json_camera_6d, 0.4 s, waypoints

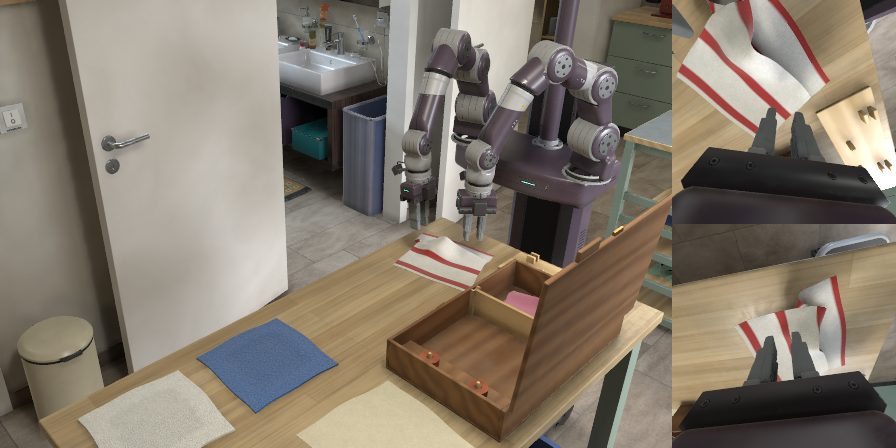R 226 -3 1823, 7 92 39, 72 -32 62, 23. L 357 28 1757, -1 88 47, 100 0 1, 24. Base. Camera 953, 0 -88 -47
{"right": {"position": [0.226, -0.003, 1.823], "rotation": [-0.695, -0.231, 0.681, 0.715, -0.317, 0.623], "gripper": 0.023}, "left": {"position": [0.357, 0.028, 1.757], "rotation": [-0.014, -0.470, 0.882, 1.000, -0.002, 0.015], "gripper": 0.024}, "base": [0.000, 0.000, 0.000]}

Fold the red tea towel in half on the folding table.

{"right": {"position": [0.222, -0.005, 1.817], "rotation": [-0.694, -0.245, 0.677, 0.717, -0.322, 0.618], "gripper": 0.023}, "left": {"position": [0.350, 0.026, 1.749], "rotation": [0.274, -0.450, 0.850, 0.962, 0.135, -0.238], "gripper": 0.021}, "base": [0.000, 0.000, 0.000]}
